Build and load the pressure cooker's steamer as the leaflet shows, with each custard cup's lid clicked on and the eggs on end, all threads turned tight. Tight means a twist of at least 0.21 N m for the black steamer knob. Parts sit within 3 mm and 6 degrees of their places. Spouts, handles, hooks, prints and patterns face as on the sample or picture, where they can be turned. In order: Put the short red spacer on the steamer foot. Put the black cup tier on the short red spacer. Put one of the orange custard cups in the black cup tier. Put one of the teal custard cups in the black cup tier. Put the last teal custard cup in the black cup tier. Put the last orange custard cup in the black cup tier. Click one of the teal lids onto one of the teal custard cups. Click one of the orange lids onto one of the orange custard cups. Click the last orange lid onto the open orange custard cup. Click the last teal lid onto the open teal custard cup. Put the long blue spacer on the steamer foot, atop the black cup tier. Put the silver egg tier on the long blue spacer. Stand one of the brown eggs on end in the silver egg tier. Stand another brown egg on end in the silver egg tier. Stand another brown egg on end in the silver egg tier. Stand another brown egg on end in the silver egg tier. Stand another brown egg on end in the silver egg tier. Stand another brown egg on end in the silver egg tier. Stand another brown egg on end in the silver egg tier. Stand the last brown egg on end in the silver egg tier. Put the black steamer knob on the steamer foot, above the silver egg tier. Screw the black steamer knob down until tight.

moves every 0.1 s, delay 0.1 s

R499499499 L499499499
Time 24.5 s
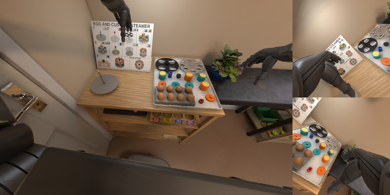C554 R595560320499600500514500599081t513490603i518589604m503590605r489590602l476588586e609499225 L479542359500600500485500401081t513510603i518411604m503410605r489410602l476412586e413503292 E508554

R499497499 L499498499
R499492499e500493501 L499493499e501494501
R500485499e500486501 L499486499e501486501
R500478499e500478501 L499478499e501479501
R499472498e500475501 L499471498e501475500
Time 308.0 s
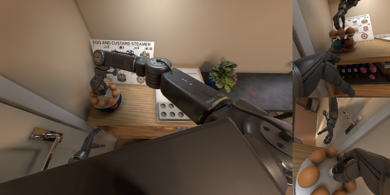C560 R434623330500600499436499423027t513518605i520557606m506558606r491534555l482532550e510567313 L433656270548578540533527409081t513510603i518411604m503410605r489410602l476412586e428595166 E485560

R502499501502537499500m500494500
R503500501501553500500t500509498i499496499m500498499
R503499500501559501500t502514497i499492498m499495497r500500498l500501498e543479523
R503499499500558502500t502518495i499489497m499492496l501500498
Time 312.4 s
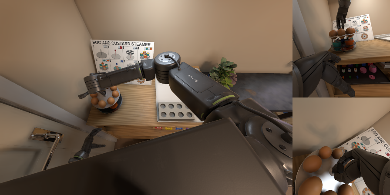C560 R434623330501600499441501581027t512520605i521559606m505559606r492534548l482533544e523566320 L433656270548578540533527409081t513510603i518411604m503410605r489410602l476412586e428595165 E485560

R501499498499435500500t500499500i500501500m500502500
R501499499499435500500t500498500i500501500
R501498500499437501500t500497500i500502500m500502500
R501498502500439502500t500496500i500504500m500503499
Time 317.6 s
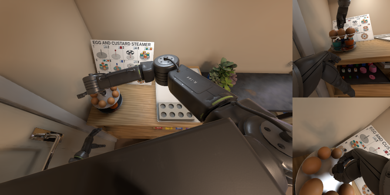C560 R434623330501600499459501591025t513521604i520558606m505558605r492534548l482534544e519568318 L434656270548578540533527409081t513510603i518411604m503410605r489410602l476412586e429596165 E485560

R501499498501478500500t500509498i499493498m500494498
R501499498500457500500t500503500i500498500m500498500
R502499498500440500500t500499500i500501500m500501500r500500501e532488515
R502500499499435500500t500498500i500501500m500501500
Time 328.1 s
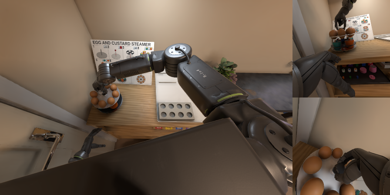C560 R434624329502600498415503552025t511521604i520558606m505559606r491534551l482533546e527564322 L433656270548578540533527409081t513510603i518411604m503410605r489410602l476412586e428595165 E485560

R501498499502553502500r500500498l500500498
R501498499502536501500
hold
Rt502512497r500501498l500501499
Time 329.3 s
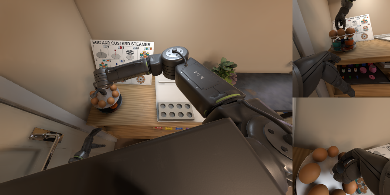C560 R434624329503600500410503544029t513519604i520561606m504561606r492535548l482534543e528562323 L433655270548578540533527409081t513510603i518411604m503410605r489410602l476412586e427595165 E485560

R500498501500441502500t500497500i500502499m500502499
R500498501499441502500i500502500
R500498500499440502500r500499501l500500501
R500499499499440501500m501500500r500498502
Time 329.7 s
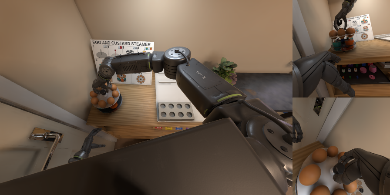C560 R434623330502600501403502474034t513517604i520564606m504563605r492535549l482534543e524567321 L433655270548578540533527409081t513510603i518411604m503410605r489410602l476412586e427595166 E485560

R500499497499447501500t499505500i500494499m501495500r500499507l500499507e449500476
R500499497499459501500t499504500i500493499
R501498498500479501500t500504500i500494500m500495500
R501498499501503500500t500499500i499496500m500495500e503495503
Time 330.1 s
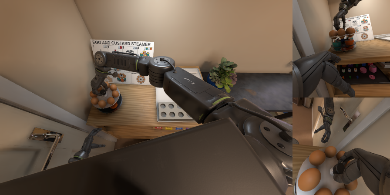C560 R434624330500600500434500425028t513518604i520559605m505559605r492533555l482533550e510567313 L433656270548578540533527409081t513510603i518411604m503410605r489410602l476412586e428595165 E485560

R502499500502528500500i499501500m500495500e535500519
R503499500501548499500t500502500i500499500m500499500
R503499500501558500500t501509499i500495499m500498499r500500499l501500499
R503499499500560502500t501514497i499492498m500494497r500500497l501500498e537475519
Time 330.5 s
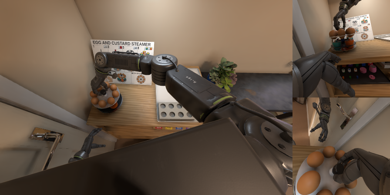C560 R434624330502600501413502451028t513518605i520559606m506559606r492533556l482533550e523566320 L433656270548578540533527409081t513510603i518411604m503410605r489410602l476412586e427595166 E485560

R502499498500558502500t501515496i498491497m499491496e522471513
R502499497500557502500i498491498r500500497l501500498e513490506 Le503502500
R502499498500557502500t501513497l501500498e505510500
R502498499501561502500t502512497m500490497r500500498
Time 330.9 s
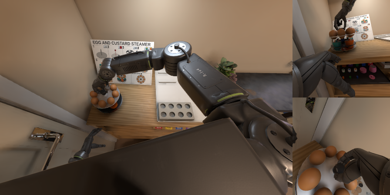C560 R434624329503600499404503527025t511521604i520558605m505559605r492533552l483533547e529561323 L433656270549578540533527409081t513510603i518411604m503410605r489410602l476412586e428595165 E485560

R502498500502564502500t503512497r500500498l500500498
R501497499502561502500
R501498499502551502500t501510498i499491498m500491498r500500498
R501498499502518501500t500504499i500496499m500497499r500501500e489502495
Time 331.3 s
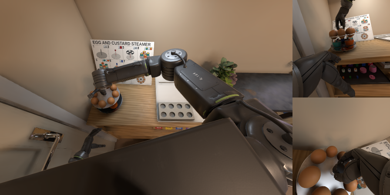C560 R434624330501600498439502579025t513521604i520558606m505559606r492533550l483533546e522567320 L433656270548578540533527409081t513510603i518411604m503410605r489410602l476412586e428596165 E485560

R502498499501481500500t499500500i500501500m500501500r500500501l500500501
R502498499501451500500t500499500i500502500m500502500
R503499499500438500500t500499500i500502500m500502500e526487512
R502499500500436501500t500498500i500502500m500502500
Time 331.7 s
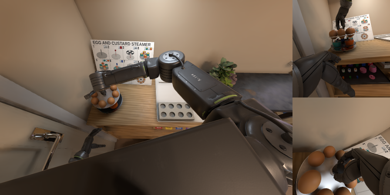C560 R434624329502600499423502564029t512520604i520561606m505561606r492533551l482533546e527565322 L433656270548578540533527409081t513510603i518411604m503410605r489410602l476412586e428596166 E485560

R501498500499438501500t500497500i499502500m500503500
R499497501499440501500m500502499
R499497501500440502500m500501499
R500498500499440502500r500500501l500500501
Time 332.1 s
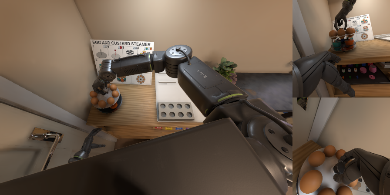C560 R434623330503600500400503495034t512517604i520563606m505564606r492533551l482533547e527565322 L433655270548578540533527409081t513510603i518411604m503410605r489410602l476412586e428596166 E485560

R500499499499441502500t500499500m500499500r500500502
R500499498499446501500t500504500i500494499m500495500r499501504l500500503
R500499497499456501500l500500503e449493475
R501499497500474501500t500504500i500494500m500495500
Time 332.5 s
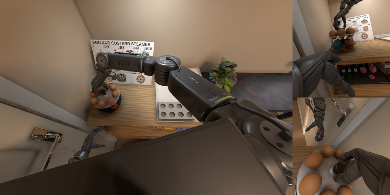C560 R434623330501600500426501433030t512518604i520560605m505561605r492534554l482533549e512568315 L433656270548578540533527409081t513510603i518411604m503410605r489410602l476412586e428596165 E485560

R501498499501499501500t500499500i500501500m500495500r500500501
R502499500501523500500m500495500
R503499501501544499500m500495500
R503499500501556500500t501505499i500497500m500498499
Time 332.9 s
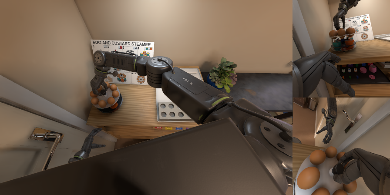C560 R434624330501600501419501441029t512517604i520560605m505558606r491534555l482533550e518567318 L433656270548578540533527409081t513510603i518411604m503410605r489410602l476412586e428596166 E485560

R502499499501560501500t501510498i500494499m500495497r500500498l500500498e540477520
R502499498500559502500t501515497i499491498m500492496l501500498e525472514
R503499497500558502500i499491498m500492497r500500497e514483508
R502499497500559502500t502513497l501501498
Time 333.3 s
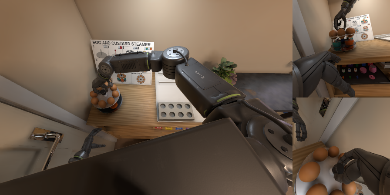C560 R434624330502600501400502499025t512521604i520559605m505558605r492534554l482533549e528560323 L433656270548578540533527409081t513510603i518411604m503410605r489410602l476412586e428596166 E485560

R501498498501562502500m500491497r500500498
R501498499501565502500t504512497r500500498l500500498
R501498499502561503500r500500498l500500498
R501498498502553502500e474522485
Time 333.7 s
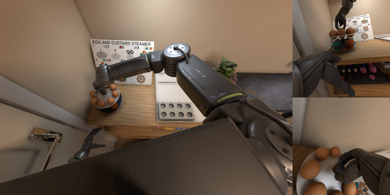C560 R434623330502600498426502567025t512521604i521559605m506559605r492534551l482533546e524563321 L433655270548578540533527409081t513510603i518411604m503410605r489410602l476412586e428595165 E485560

R501498498502537501500m499491497r500500498l500500498
R501498498501520500500
hold
R501498499501502500500t503512497r500501498l500501499
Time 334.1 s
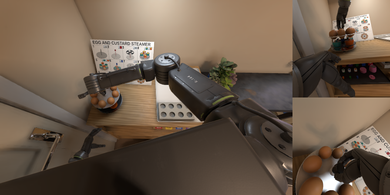C560 R434624329501600499459501591025t512521604i521559605m505558605r492534549l482533544e519567318 L433656270548578540533527409081t513510603i518411604m503410605r489410602l476412586e428595165 E485560

hold
Rt503511497m500493497r500501499
R501498499500485500500t501505499i499496499m500497499
R501499499500464500500t499500500i500501500m500501500r500499501l500499501
